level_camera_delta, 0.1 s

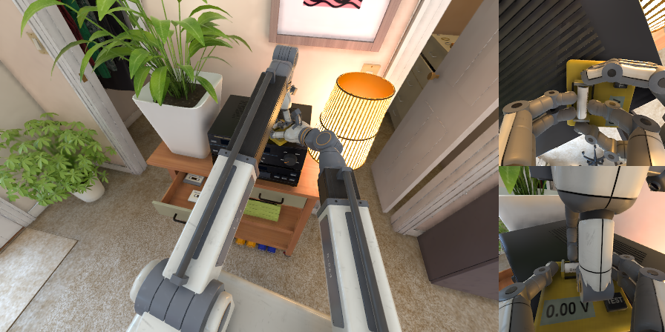R 111 485 629, -47 34 82, 84 -12 53, 69, tips 0 -44 145, 12 42 146, -12 42 146. L 104 492 638, -1 100 0, 63 1 -77, 13, tips 0 16 129, 12 -14 130, -12 -14 130. Camera 883, 0 75 66, 100 0 0

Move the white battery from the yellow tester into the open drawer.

R500507500500500499501t500499500i500500500m500500500 L500503500500500500501t500501500i500500500m500500500
